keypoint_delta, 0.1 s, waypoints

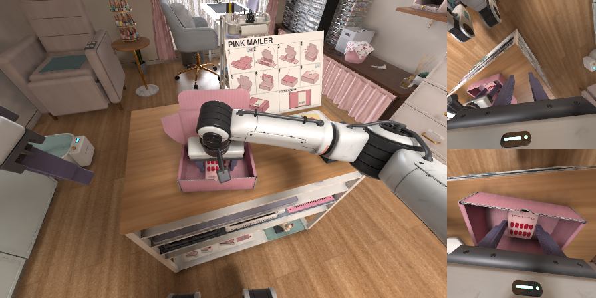R -21 456 333, -2 95 30, -100 0 -6, 82. L -273 270 181, 7 95 30, -98 0 21, 40. Base. Head -3 48. Camera 1181, 0 74 67, 100 0 0

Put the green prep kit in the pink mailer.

R502455501500500501500500499 L501500500 B500500500 E503500
